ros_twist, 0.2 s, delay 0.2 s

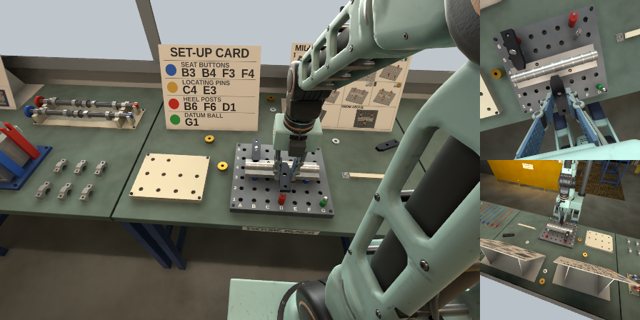R 367 37 122, 1 -1 -100, -2 -100 1, 28. Base. Camera -4 140 625, 63 4 -77, 6 -100 0

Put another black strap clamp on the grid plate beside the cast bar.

twist: {linear: {x: 0.000, y: 0.000, z: 0.000}, angular: {x: 0.00, y: 0.00, z: 0.00}}
gripper: {position: 0.020}
cmd_vel: {linear: {x: 0.000, y: 0.000}, angular: {z: 0.00}}
